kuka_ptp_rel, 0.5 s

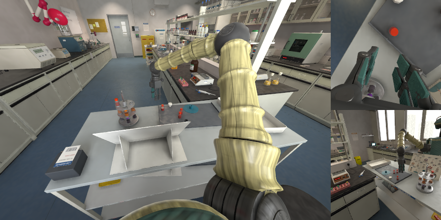R joints 139 40 19 85 -45 -65 -74, 806 -475 162, 0 4 -100, -100 9 0, 41. Torso joints 593. Base. Head -37 36. Camera 120 -54 607, 65 -49 -59, -60 -80 0

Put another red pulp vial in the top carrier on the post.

PTP_REL {A1 -3.51, A2 5.76, A3 -0.68, A4 -1.92, A5 -2.14, A6 1.99, A7 -5.95}
GRIP(42.0)
